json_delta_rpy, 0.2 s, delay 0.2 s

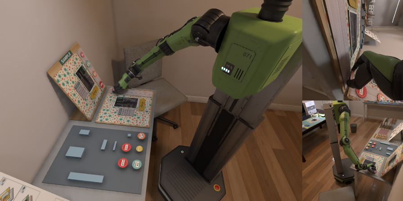R 273 -636 19, 62 -53 -58, 66 75 1, 16, tips 15 24 124, 15 67 125, 7 44 67, -10 41 59. Base. Camera 624 187 761, -46 -55 -69, -79 61 4

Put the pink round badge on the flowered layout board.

{"arm": {"grip": 0.19, "thumb": {"thumb_x": 0.0, "thumb_y": -5.1, "thumb_z": 0.1}, "index": {"index_x": -0.8, "index_y": 3.3, "index_z": 0.1}}}
